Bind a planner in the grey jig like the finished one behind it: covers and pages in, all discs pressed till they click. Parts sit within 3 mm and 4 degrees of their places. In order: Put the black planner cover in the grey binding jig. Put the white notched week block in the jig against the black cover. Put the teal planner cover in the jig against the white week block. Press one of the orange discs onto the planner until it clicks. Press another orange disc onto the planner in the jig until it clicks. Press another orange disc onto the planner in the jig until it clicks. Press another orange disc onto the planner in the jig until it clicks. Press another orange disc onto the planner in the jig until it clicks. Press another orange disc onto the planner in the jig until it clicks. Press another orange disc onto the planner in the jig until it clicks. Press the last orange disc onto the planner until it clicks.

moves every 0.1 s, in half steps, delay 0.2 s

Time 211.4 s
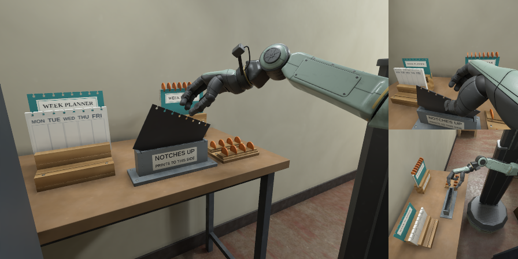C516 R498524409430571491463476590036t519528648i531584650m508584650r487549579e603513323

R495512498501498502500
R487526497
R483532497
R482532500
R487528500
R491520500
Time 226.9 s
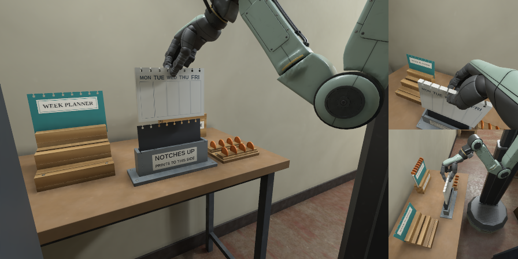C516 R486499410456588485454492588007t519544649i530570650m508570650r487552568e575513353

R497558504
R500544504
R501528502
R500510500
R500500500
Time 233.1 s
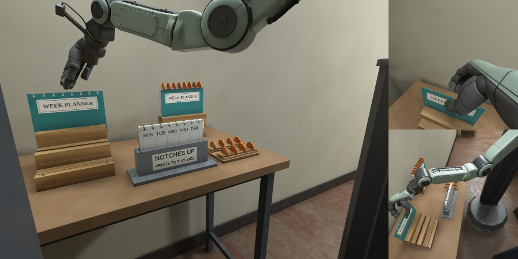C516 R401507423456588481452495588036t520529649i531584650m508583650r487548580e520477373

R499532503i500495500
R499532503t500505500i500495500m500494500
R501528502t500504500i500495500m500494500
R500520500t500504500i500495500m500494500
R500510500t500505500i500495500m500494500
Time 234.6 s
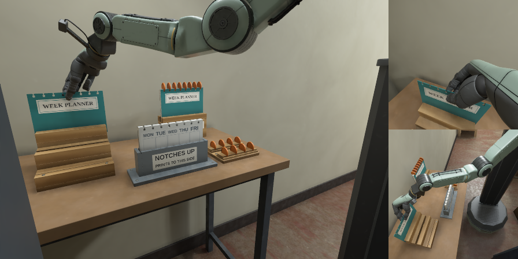C516 R401516424456588481453495588000t520545649i531564650m508563651r487548580e521478373

Ri499494498r500500497
R502496499i499495498r500500497
R504484496501504502500t501512496r500501497
R504470491502506504500
R505452488502504504500r500501497
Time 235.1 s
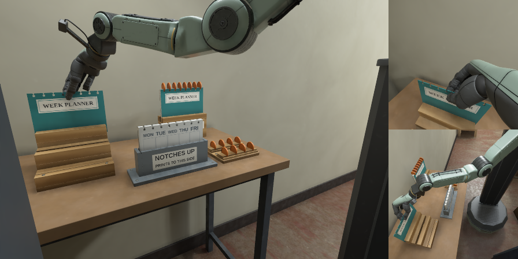C516 R401516424456588481453495588000t520547648i530563650m509562650r487548574e521478373

R509438491501502502500
R531436491r500501497
R557444489
R581466488
R597484484r500501499
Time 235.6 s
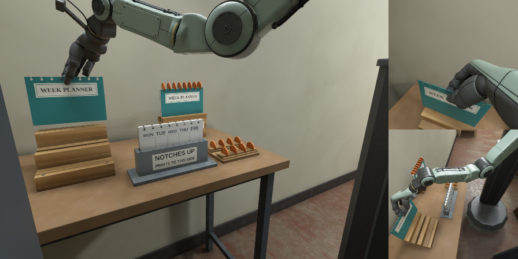C516 R404503422453587484456492589000t520547648i530564649m509562650r487550569e523481371

R603496482
R602498484
R602500484
R602500484
R602498484
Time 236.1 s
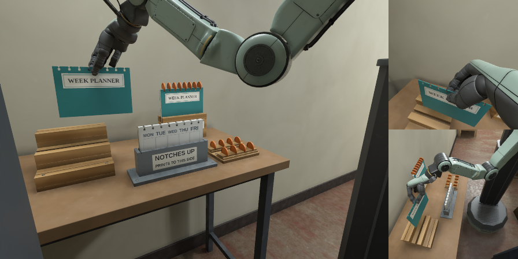C516 R430497418453587485456492590000t520547648i530564650m509562650r487551568e539496366

R604498483
R603498482496500497500
R602498484
R600498485
R598500486499498498500
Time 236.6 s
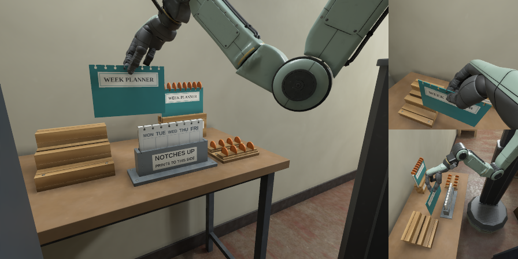C516 R458496413453587484457493590000t520547648i530564650m509562650r487551568e557506361

R589500486
R574498487
R552500492
R533502494
R515502499
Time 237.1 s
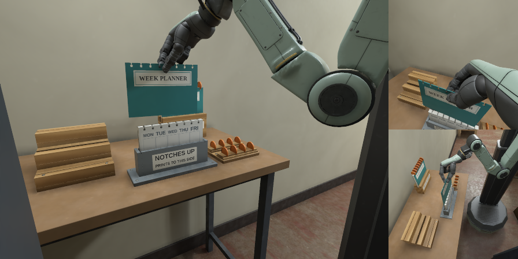C516 R483495409453587484456493590000t520547648i530564650m509562650r487551568e572512354

hold
R500500500
R500500500499500498500
Rt502512496i500496498m498493496
hold
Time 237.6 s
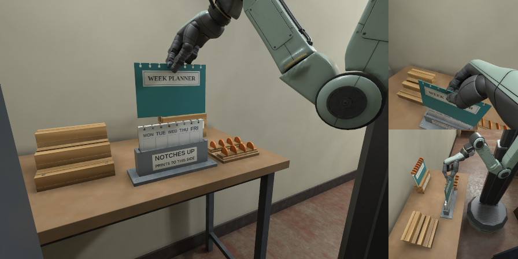C516 R487496408453587483456494589000t520547648i530564650m509562650r487551568e575512353

R500502500
R500514500503496501500
R498528501504494500500
R497548504504494500500
R497562504504496500500
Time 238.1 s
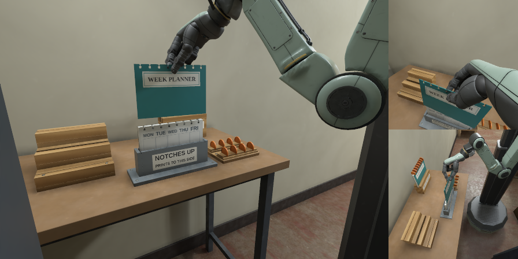C516 R487497408454587483455494589000t520547648i531564649m507562649r487551568e576513352

R497566504503498501500
R497560504t501512496i499495499m500494497
R500544504
R501528502
R500514500
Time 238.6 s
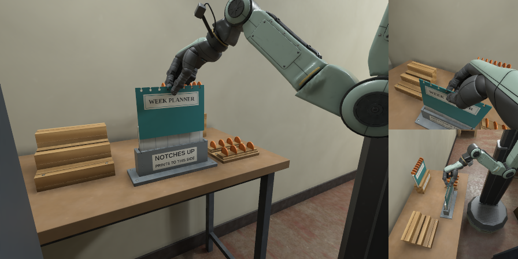C516 R486513409455588484451491587000t520547648i531564650m508562649r487551568e583514346

hold
hold
hold
R501504502502498504500
R501508502501498506500
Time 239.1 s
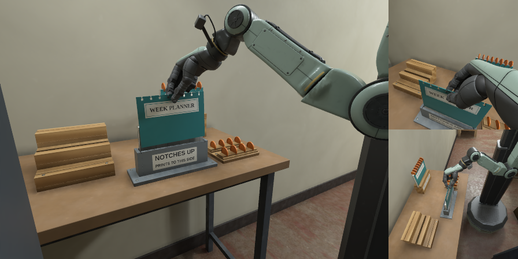C516 R486517410455588484452491587000t520547648i531564650m508562649r487551568e585515344

R503514501500498504500
R501518502502498504500
R499526503
R499534503
R498538501
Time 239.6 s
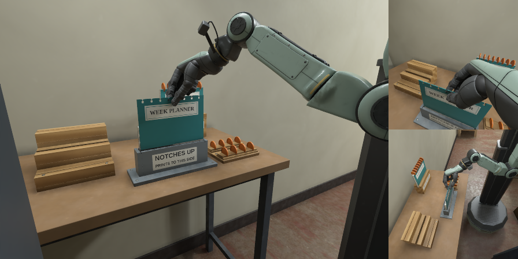C516 R486520410452586484450488586000t520547648i531564650m508562649r487551568e587515342

R500540500498500501500
R500534500
R500526500
R500514500
hold
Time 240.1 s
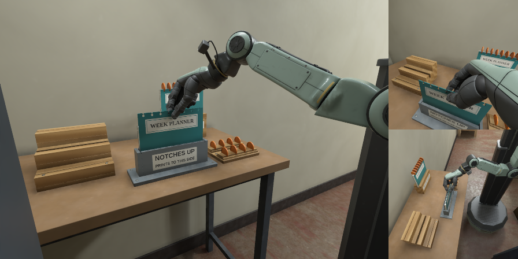C516 R486530410452586483450489586000t520547648i531564650m508562649r487551568e590515339

hold
Rt501509497i499496498m500496498
R500496500t500503499i500499499m500499499
Rt500499500i500501500m500501500
hold
Rt500499500i500501500m500501500
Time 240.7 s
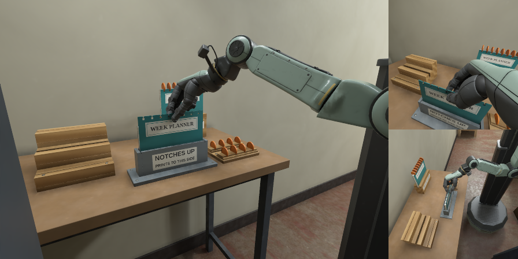C516 R486531410452586483450489586000t520546648i532565650m508563649r487551568e591515339

Ri500501500
Rt500497500i500503500m500503500
Rt500493500i500507500m500508500r500499503
Ri500508500m500509500r500498507
Rt500496500r500497508
Rt499500500i499501500m500502500r500498507
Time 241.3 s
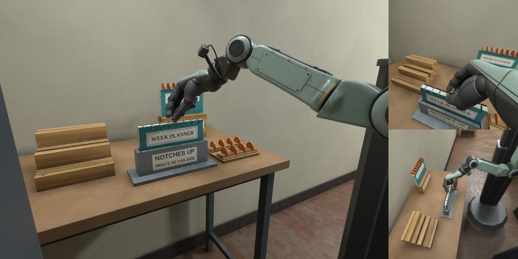C516 R486531410451586483450489586007t520542648i531569650m508567649r487551568e590515339

Rt500498500i499503500m500504500r500499505
R500498500t500494500i500506500m500507500
R500494500t500490500i500509500m500510500r500500502
R500488500t500489500i500511500m500510500
R500480500t500492500m500508500
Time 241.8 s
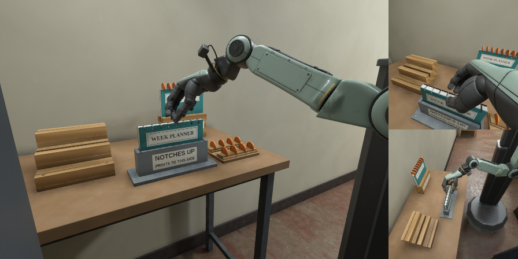C516 R486531410452586483450489586021t520536648i531576650m508577649r487548579e590515339

R503472501
R513464507
R523462515
R533470521
R537482524
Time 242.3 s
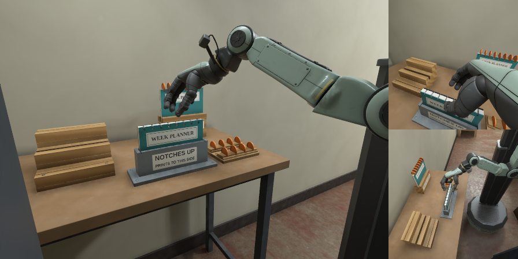C516 R487525411451586483451489586043t519525648i531587650m508588649r487548580e589515340

R531490520
R520496512
R507498505
hold
R500500500
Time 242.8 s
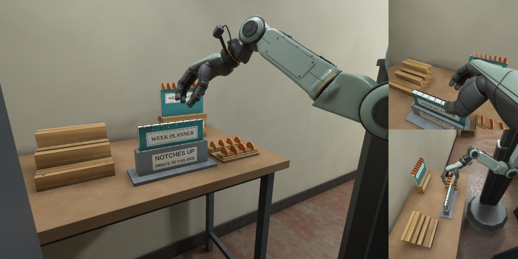C516 R495520416451586483450489586044t519525648i531587650m508588650r487548580e589515341

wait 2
Rt500495501i499506501m499495498
Rt500484502i496518502m498480485
Rt501476502i495528501m499466462
Rt500469498i491528498m500473451
Rt500477497i493519496m501487460
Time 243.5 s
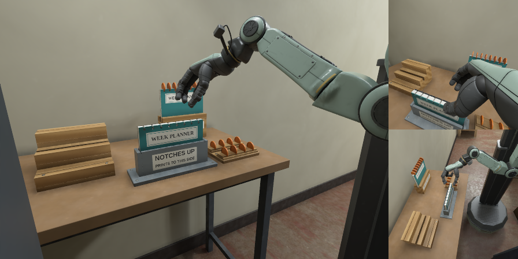C516 R496520416452586483450489586049t519519650i529595651m507580645r487548580e589515341

Rm501497483
Rm501499493
Ri499504499m500500496
R503500501t500501500i499499500
R513506507499500498500t500505501i499495500
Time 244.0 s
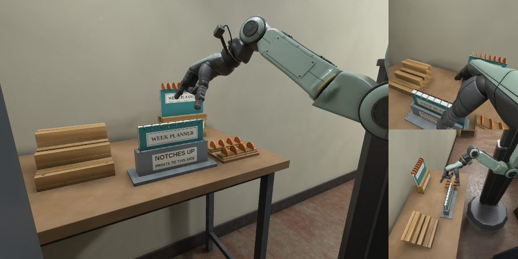C516 R496520416452586483450489586080t519487648i520620650m508552593r487548580e589515341

R527514513t500508501i500490501
R544524520501502497500t500510501i500490500
R561534527501502497500t500510500i500490500
R573540533500502496500t500510500i500490500
R577542537502502495500t500510500i500495500
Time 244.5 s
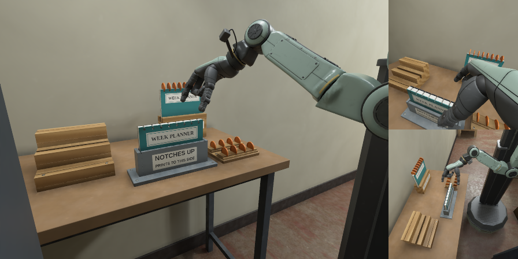C516 R501523419453586484451489586067t520496649i520612650m507552590r487548580e590515340

R580546538502502495500t500510500i500495500
R581546540500502496500t500504500i500496500
R581544540500502496500t500504500
R580544538502502495500t500502500i500498500
R582544537501502493500t500507500i500494500m501500498r500501498
